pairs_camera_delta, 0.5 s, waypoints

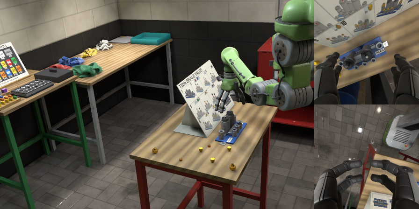R 681 -118 1956, 8 91 41, -23 42 -88, 16, tips 19 -16 131, 18 16 131, -18 16 131, -18 -17 131. L 364 3 1734, 9 91 41, 84 -29 46, 126, tips 19 73 147, 18 -73 147, -18 -72 147, -18 73 147. Base. Camera 882, -9 -91 -41

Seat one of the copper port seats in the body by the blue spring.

R: position x=+0 y=+0 z=+0 thumb thumb_x=+0 thumb_y=+0 thumb_z=+0 index index_x=+0 index_y=+0 index_z=+0 middle middle_x=+0 middle_y=+1 middle_z=+0 ring ring_x=+0 ring_y=+0 ring_z=+0 | L: position x=-6 y=-11 z=-10 rotation rx=-0.2 ry=-0.9 rz=-0.4 grip=-16 thumb thumb_x=+0 thumb_y=-13 thumb_z=+0 index index_x=+0 index_y=+11 index_z=+0 middle middle_x=+0 middle_y=+11 middle_z=+0 ring ring_x=+0 ring_y=-10 ring_z=+0 | base forward=+0 left=+0 turn_left=+0.0
